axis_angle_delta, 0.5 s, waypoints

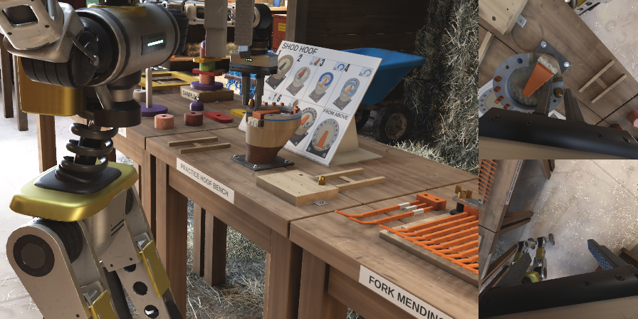R 352 -381 383, 0 0 -100, 0 -100 0, 110. L 206 421 149, 0 0 -100, -96 29 0, 24. Base. Camera 519 -1034 452, -22 93 -29, 97 24 4

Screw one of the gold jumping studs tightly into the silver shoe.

right position: -0.1 0.1 0.0
left position: 0.0 0.0 0.0; rotation: 0.01 0.01 1.00 41.9; gripper: 0.0
base: 0.0 0.0 0.0
